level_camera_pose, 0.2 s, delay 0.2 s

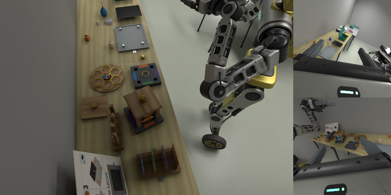R 387 581 1090, -68 9 -73, -74 -1 68, 110. L 201 447 811, -51 15 85, 85 -6 52, 110. Base. Camera 972, -1 84 54, 100 1 0
R597645522432509427426499568110 L550612453449515585585494552110 B500500500

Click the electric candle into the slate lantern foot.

R596645522 L550612452 B536502551
